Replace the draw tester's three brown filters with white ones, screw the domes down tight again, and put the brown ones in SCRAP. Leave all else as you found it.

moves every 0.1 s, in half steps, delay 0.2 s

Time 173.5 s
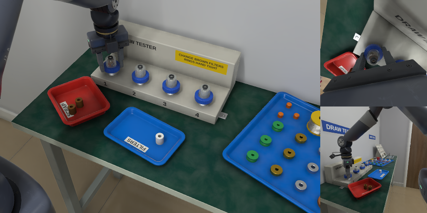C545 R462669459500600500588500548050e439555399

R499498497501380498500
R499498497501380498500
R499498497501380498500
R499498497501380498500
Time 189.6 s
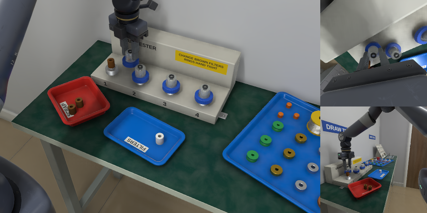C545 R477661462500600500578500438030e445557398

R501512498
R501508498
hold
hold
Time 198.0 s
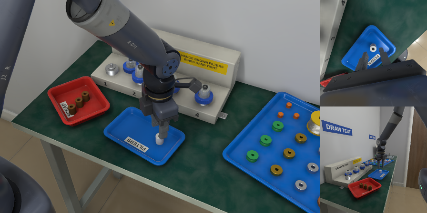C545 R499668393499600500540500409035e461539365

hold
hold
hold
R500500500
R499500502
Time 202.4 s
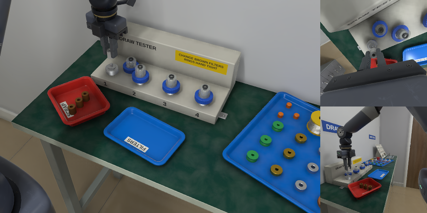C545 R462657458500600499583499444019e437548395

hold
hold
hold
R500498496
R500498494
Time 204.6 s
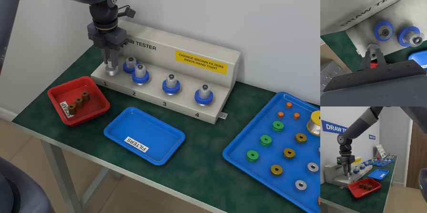C545 R462665459500600500583500444019e438553398

R502502496
hold
hold
R501498498
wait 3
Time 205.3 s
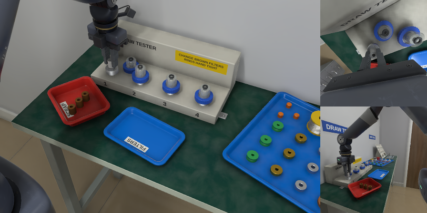C545 R462665459500600500583500444019e438553398

R501498498500500500525
hold
hold
hold
hold
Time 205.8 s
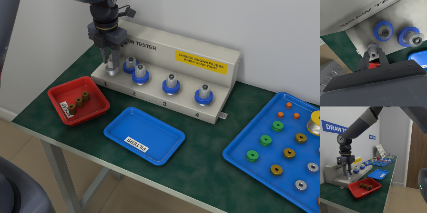C545 R462665459500600499583500444033e438553398

hold
R499494497
R501480498
R505468498
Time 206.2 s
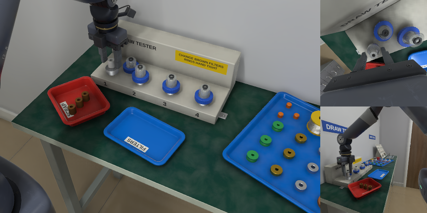C545 R462665459500600499583500444044e438553398

R517460501502504501500
R533462503500506500500
R557476509500510500500
R566494513500510500500
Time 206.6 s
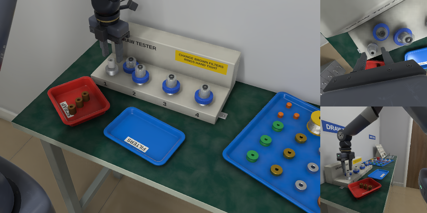C545 R464658460500600500582500443044e438550396

R553508509500508500500
R529512503
R511506500501502498500
R503500499
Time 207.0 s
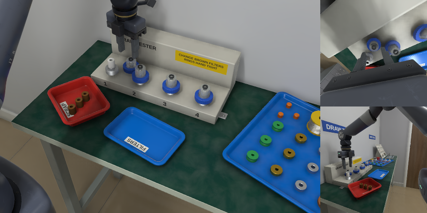C545 R475657462500600500579500438044e444554397

hold
hold
R500510500
R500524500
R500532500
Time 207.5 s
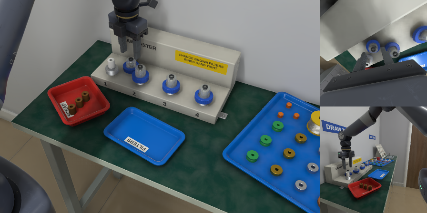C545 R477658462500600500578500438044e445555397

R499532497
R499526497
R501518498
R501508498
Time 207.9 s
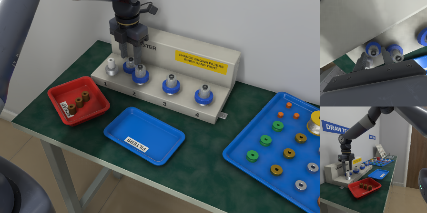C545 R477665462500600500578500438044e446559399

hold
hold
R499498497502500501484
hold
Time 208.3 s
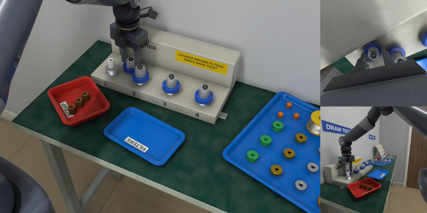C545 R477667462500600500578500438044e446560400

R501498498
hold
R501496498
R499486497
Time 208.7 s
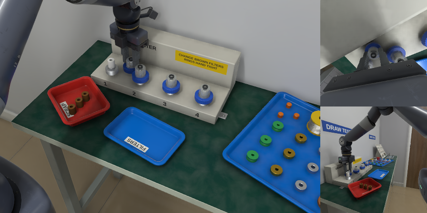C545 R477667462500600500578500438031e446560400

R499470497500500500497
R499444497
R495426496
R465426490500496500500
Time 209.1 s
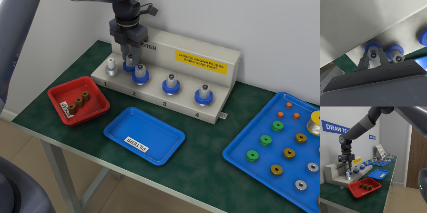C545 R477663462500600500578500438030e446558399

R434442481500490500500
R428474480500488500500
R444508483500490500500
R469514491
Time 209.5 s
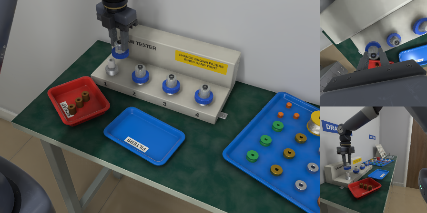C545 R467649460500600501581500441030e440548393

R491504496499498502500
hold
hold
R499506497
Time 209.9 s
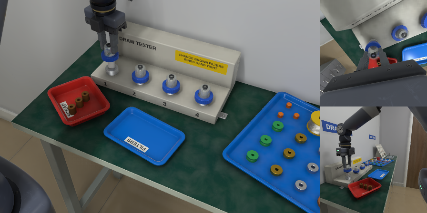C545 R462651459500600500583500444030e436546393

R499518497
R499528497
R501532498
R501532498
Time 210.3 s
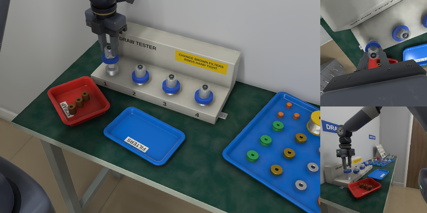C545 R462654459499600500583500444030e436547393

R501528498
R501520498
R499512497
R500508496
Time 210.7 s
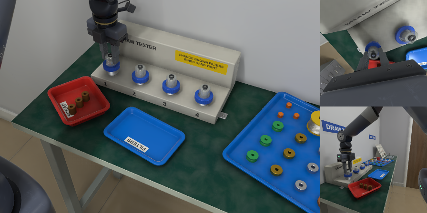C545 R462661459499600500583500444030e438550396

R502506496
hold
hold
R501498498
hold
